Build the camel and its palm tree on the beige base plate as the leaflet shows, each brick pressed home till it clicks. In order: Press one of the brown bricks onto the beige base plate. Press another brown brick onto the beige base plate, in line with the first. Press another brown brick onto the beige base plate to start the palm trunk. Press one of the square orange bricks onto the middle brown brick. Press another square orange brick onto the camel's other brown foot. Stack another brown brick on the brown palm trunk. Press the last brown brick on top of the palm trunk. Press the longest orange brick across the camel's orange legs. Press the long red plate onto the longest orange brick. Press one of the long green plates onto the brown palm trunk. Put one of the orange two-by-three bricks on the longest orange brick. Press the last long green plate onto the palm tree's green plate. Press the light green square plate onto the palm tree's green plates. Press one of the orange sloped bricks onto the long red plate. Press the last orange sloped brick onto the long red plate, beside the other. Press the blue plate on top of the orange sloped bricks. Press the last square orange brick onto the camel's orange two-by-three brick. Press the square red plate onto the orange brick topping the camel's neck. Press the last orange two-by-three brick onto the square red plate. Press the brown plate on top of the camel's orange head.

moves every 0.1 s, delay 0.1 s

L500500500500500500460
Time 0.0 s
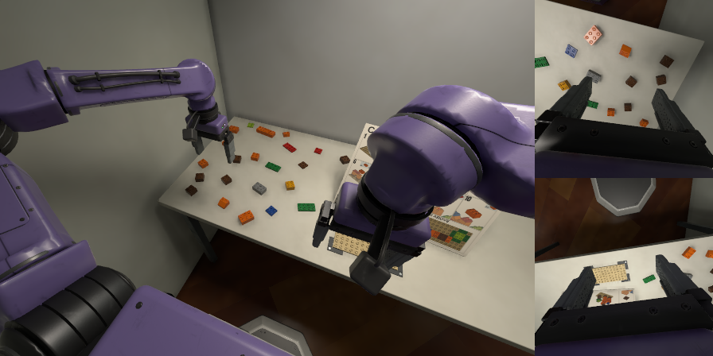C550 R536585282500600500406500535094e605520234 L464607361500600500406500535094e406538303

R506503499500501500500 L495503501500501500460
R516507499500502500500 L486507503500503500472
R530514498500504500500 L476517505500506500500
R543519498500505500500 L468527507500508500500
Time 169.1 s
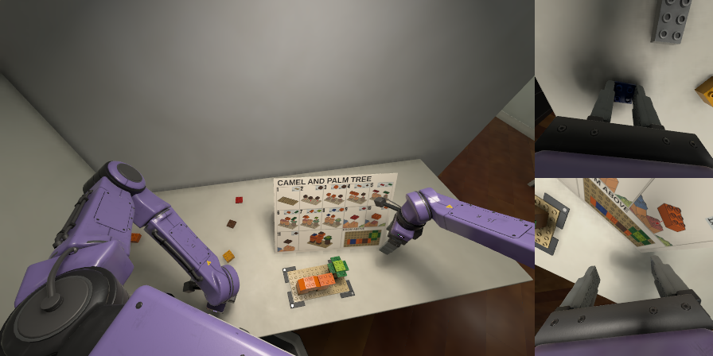C550 R605669323500600499557500582080e623570254 L465694285483598504523500597031e418591321

L533466503500494500500
L546466504500492500500
L554467505500491500500e546487517
L560469505500490500500e553488515
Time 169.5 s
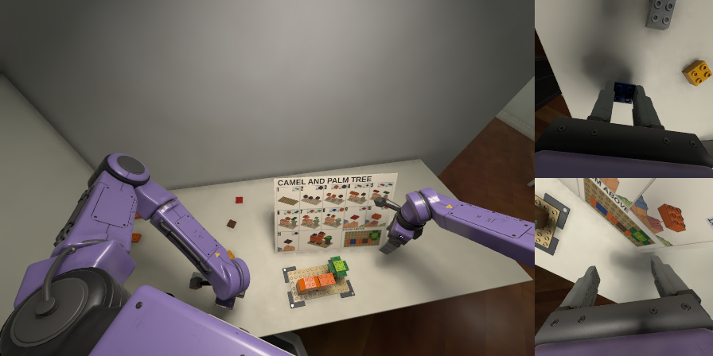C550 R605669323501600499557500582080e623570254 L476683286483599503516500599031e427587326

L562471506500490500500e554487512
L564474505499489500500e553490508
L564476506499489500500e552491504
L565478505499489500500e551491501
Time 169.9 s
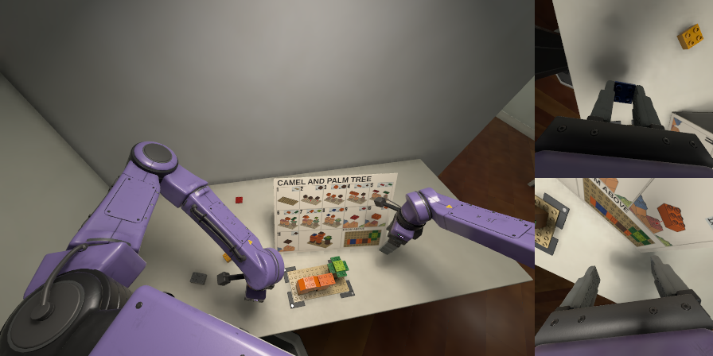C550 R605669323501600499557500582080e623570254 L494674288482598502506500600031e441584329

L566480506500489499500e552493497
L567484506500489499500e551496494
L566488506500489499500e550498491
L559495505500490499500e545504489
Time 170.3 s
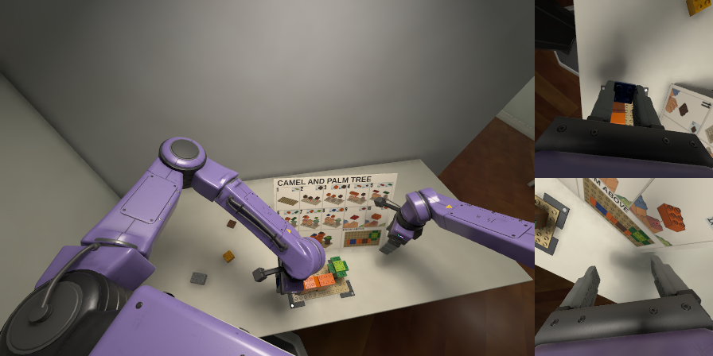C550 R605669323500600499557500582080e622570254 L518667290482598498492500600031e462581328

L550502504500492499500
L533511503500494499500
L517515503
L505513502
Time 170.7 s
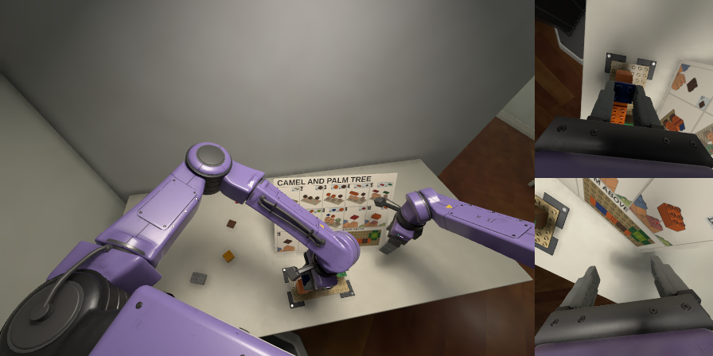C550 R605669323500600500557500582080e622570254 L534668291482598496483500598031e472583325

L500508501
hold
hold
hold
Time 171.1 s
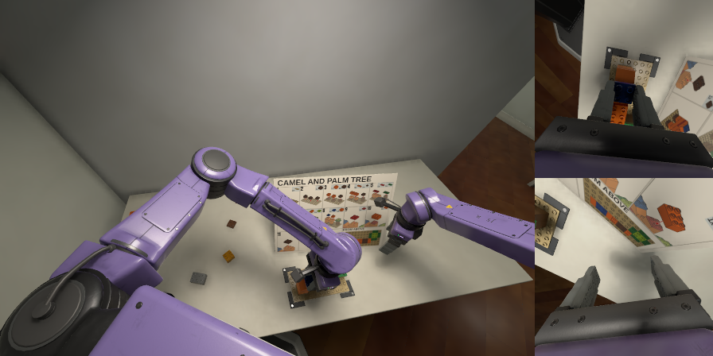C550 R605669323500600499557500582080e623570254 L535671291483598496482500598031e473585324

L500501500
L500503500
L500505500
L500506500
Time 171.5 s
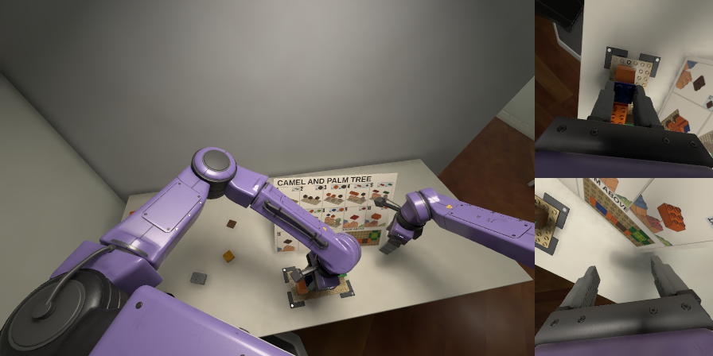C550 R605669323500600499557500582080e623570254 L535671291483598497482500598031e473585324

L500509500
L500511500e499509499
L500511500
L500508500
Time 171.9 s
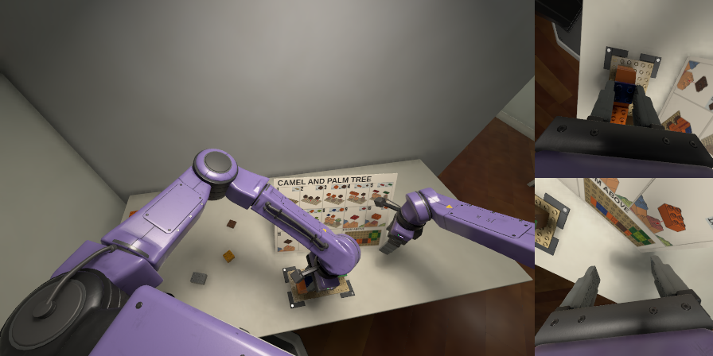C550 R605669323501600500557500582080e623570254 L535673292483598497482500598031e474586324

L500504500
L500501500
L500500500
hold
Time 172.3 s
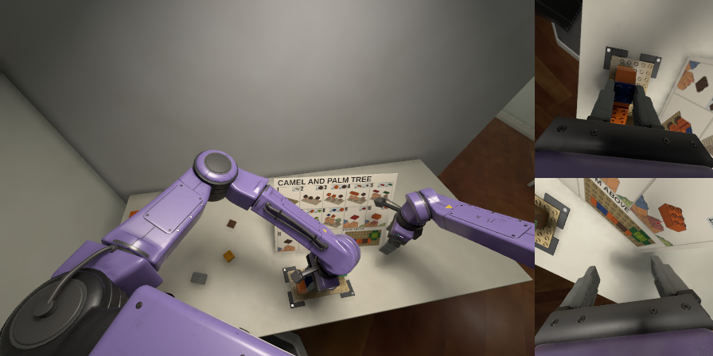C550 R605669323500600500557500582080e623570254 L535673292483598497482500598031e473586324

hold
hold
L500500500500500500518
hold
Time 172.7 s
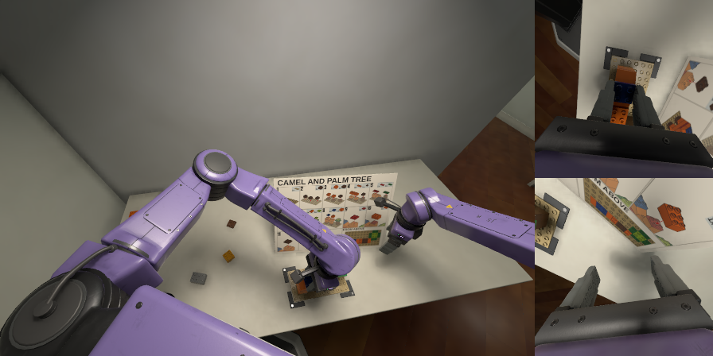C550 R605669323500600500557500582080e623570254 L535673291483598497482500598045e473586324

hold
hold
L500494500
L499483500
L490478503500498500500e488486506
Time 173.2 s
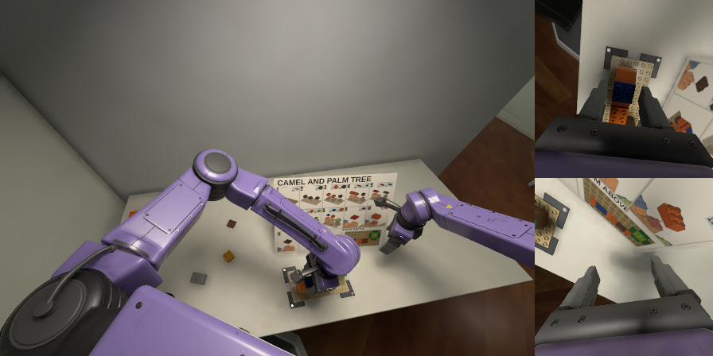C550 R605669323500600499557500582080e623570254 L535672291483598497482500598049e473585324

L472481507500493499500e470485511
L453490512500489499500e452488514
L440497516500486498500e436490514
L434501518501485498500e429492510
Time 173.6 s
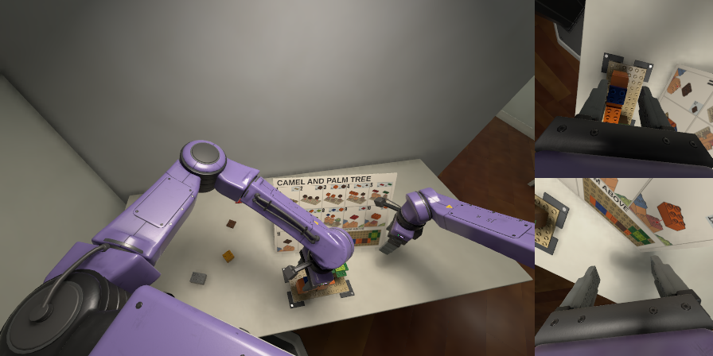C550 R605669323500600500557500582080e622570254 L527667293484599496476500597049e465581327

L432503518501484499500e426495504
L432504518501483499500e423496497
L431505518501483499500e420495490
L431507518501484499500e419497482
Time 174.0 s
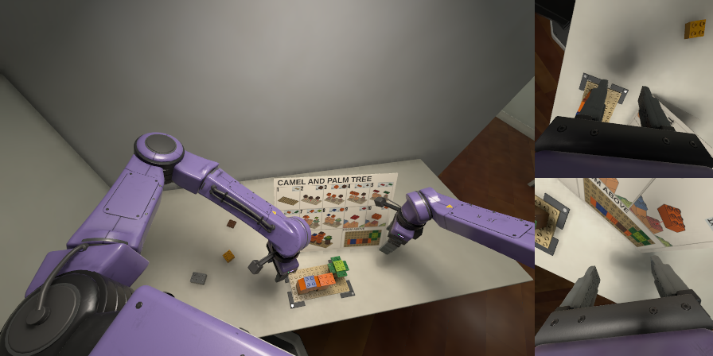C550 R605669323500600499557500582080e623570254 L503667300488599494457500590049e434579328

L431507518501484499500e418500473
L432507518501484499500
L431508518501484499500
L431508518501484499500
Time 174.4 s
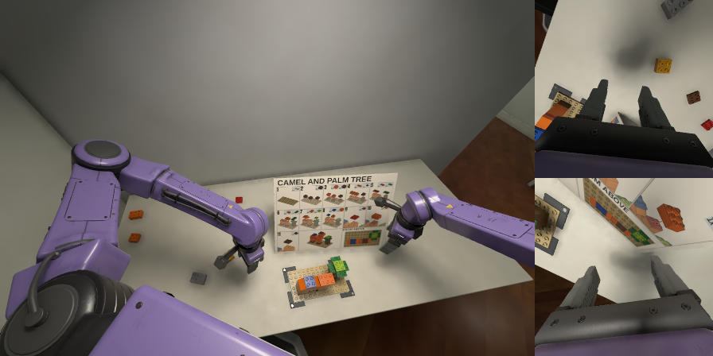C550 R605669323500600499557500582080e623570254 L484669305491599493443500582049e414578321

L431508518501484499500
L432508518501484499500
L431508518502484500500
L431509519502484500500
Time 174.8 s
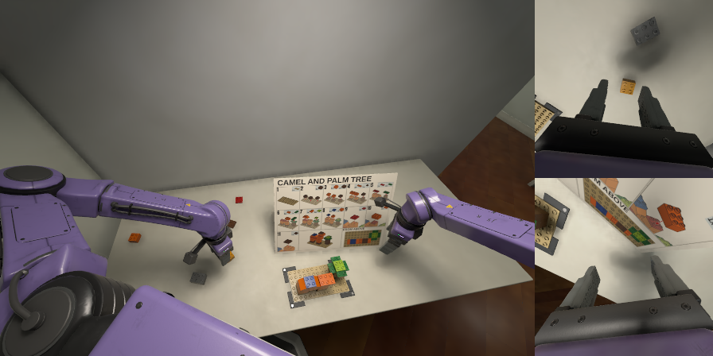C550 R605669323500600499557500582080e623570254 L462671311494600493429501571049e391579303

L431510519502484500500
L431510519502483500500e476505439
L430510519502483500500
L430510519502484500500
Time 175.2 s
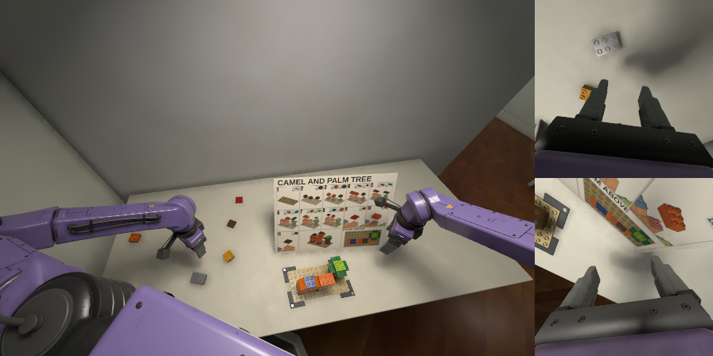C550 R605669323500600499557500582080e623570254 L437674318497600494416501554049e377581276

L430510519502484500500
L431510519502484500500
L431510519502484500500
L432511519502484500500
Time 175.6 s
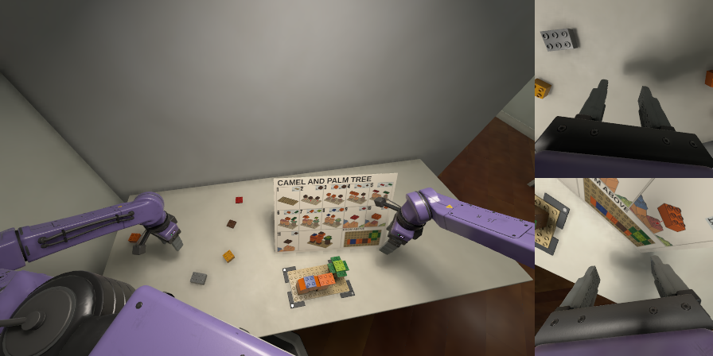C550 R605669323500600500557500582080e623570254 L414678324499600496408500538049e375582264

L432512519502484500500
L433512519502484500500
L433513518502484500500
L437513517502485500500
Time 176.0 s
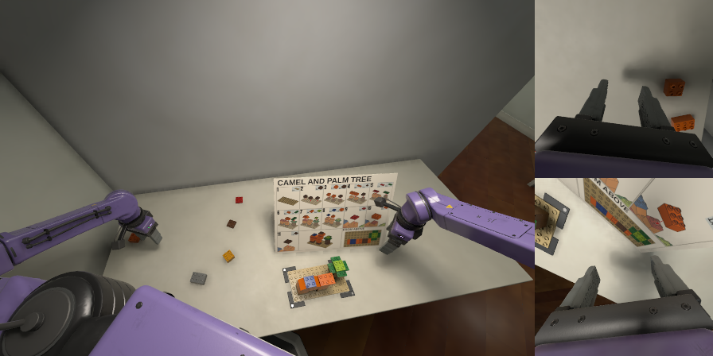C550 R605669323500600500557500582080e623570254 L392682331500600497402501521049e375583263

L444513515502487501500
L457513512502490501500
L472514508502493501500
L485512505
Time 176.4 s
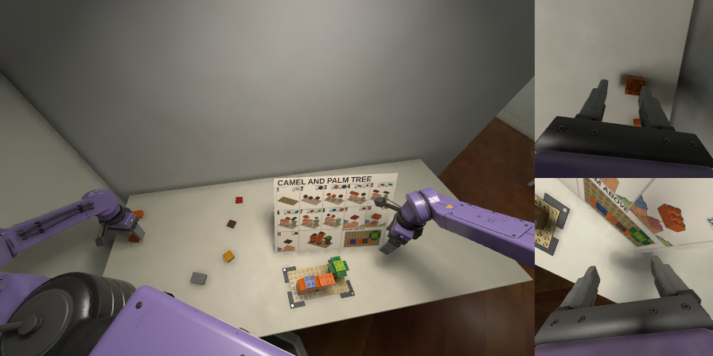C550 R605669323500600500557500582080e623570254 L374686335500600499400500506049e376584267

hold
L498503501
hold
hold
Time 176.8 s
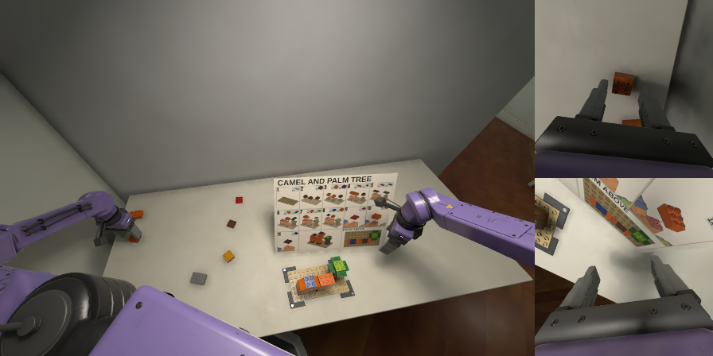C550 R605669323500600499557500582080e623570254 L371689336500600500400500504049e376584269

hold
L501506499
L502512498
L502515499
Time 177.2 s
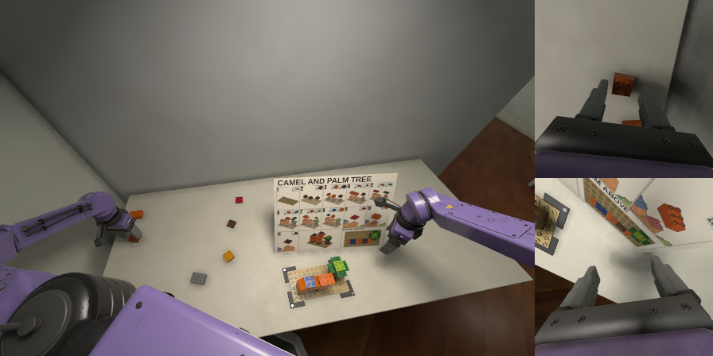C550 R605669323500600500557500582080e623570254 L372690336500600500400500504049e376584269

L502514499
L501509500
hold
hold
